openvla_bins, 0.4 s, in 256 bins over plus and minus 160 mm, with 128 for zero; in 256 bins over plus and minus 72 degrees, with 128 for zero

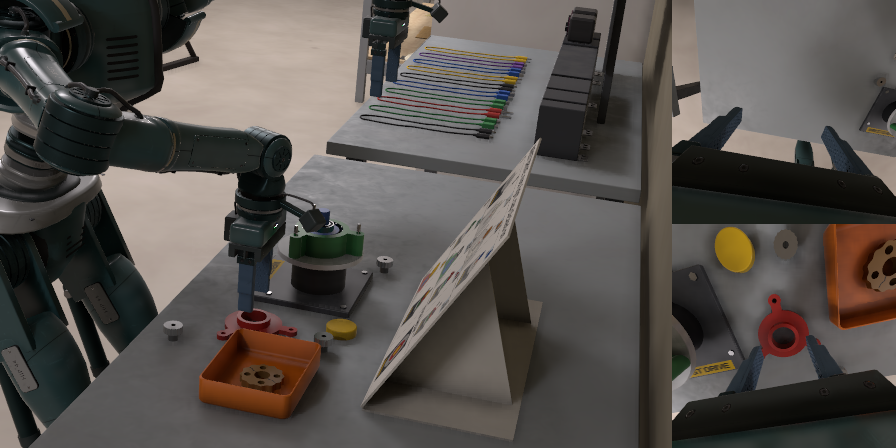R -115 97 1551, -9 93 37, -26 33 -91, 60. L 86 -254 1967, -8 93 37, -27 33 -90, 110. Base. Camera 1540, 8 -93 -37

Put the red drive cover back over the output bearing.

127 150 136 128 128 128 138 128 128 128 128 128 128 255 128 128 128
